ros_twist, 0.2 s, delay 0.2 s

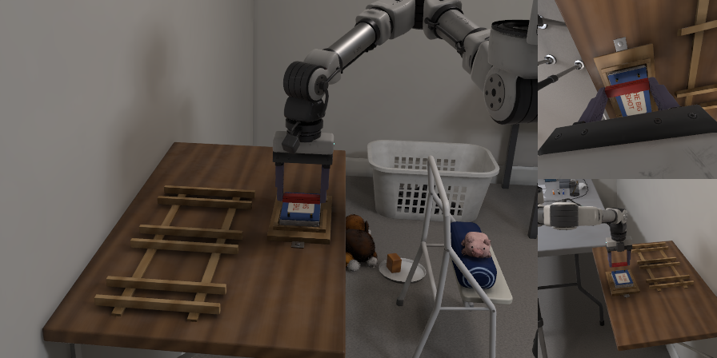R 601 79 77, 0 0 -100, 93 36 0, 71. Base. Camera 134 1143 604, 41 -82 -39, -89 -46 1

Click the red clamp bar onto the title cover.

twist: {linear: {x: -0.001, y: -0.001, z: -0.002}, angular: {x: 0.00, y: 0.00, z: 0.00}}
gripper: {position: 0.056}
cmd_vel: {linear: {x: 0.000, y: 0.000}, angular: {z: 0.00}}
